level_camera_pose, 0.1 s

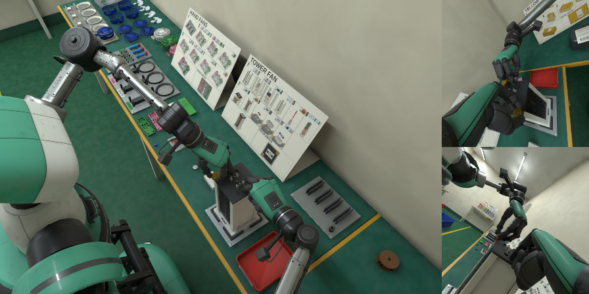R 42 744 425, -39 70 60, -39 -71 58, 0, tips 21 44 80, 17 48 124, 6 43 75, -10 40 66, -22 39 59. L -42 730 467, 0 100 2, -95 0 31, 15, tips 18 -30 124, 23 -58 125, 6 -63 124, -10 -40 61, -21 -40 55. Base. Camera 985, -3 79 61, 100 4 0
R510686356461570560461429558000t500500500i500500500m500500500r500500500l500500500 L490682367500600502405500531015t500500500i500500500m500500500r500500500l500500500 B500500500

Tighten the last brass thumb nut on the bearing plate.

R511688356461570560461429559000i502488495 L490683367501600501424500564001t496486496i499503499m500503499r500500497l500500498
